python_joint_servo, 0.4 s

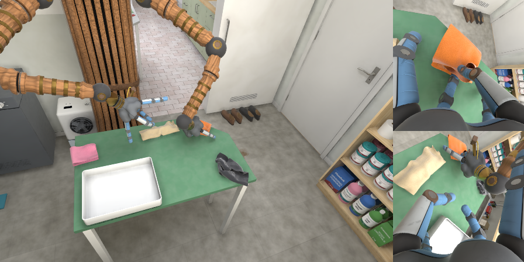R joints 32 76 -117 115 56 -27 86, 525 150 1062, 7 71 -70, 98 9 19, 28, tips 0 -24 179, 144 0 160, 0 24 179, -146 0 158. L joints 49 72 -132 87 71 -91 4, 468 453 871, -44 51 -74, -49 56 67, 0, tips 0 10 182, 116 0 177, 0 -9 183, -116 0 177. Torso joints 554. Base. Camera 1378 15 1860, -64 30 -70, 34 94 9
right.servo_j([0.565, 1.324, -2.048, 2.004, 0.979, -0.478, 1.496])
right.gripper.move(0.028)
right.move_thumb(0.000, -0.024, 0.179)
right.move_index(0.144, 0.000, 0.160)
right.move_middle(0.000, 0.024, 0.179)
right.move_ring(-0.146, 0.000, 0.158)
left.servo_j([0.852, 1.249, -2.304, 1.526, 1.237, -1.594, 0.071])
left.gripper.move(0.000)
left.move_thumb(0.000, 0.010, 0.182)
left.move_index(0.116, 0.000, 0.177)
left.move_middle(0.000, -0.009, 0.183)
left.move_ring(-0.116, 0.000, 0.177)
torso.move(0.554)
base.move(0.000, 0.000, 0.000)

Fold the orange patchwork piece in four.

right.move_index(0.147, 0.000, 0.156)
left.gripper.move(0.027)
left.move_thumb(0.000, 0.023, 0.178)
left.move_index(0.140, 0.000, 0.162)
left.move_middle(0.000, -0.025, 0.178)
left.move_ring(-0.144, 0.000, 0.160)
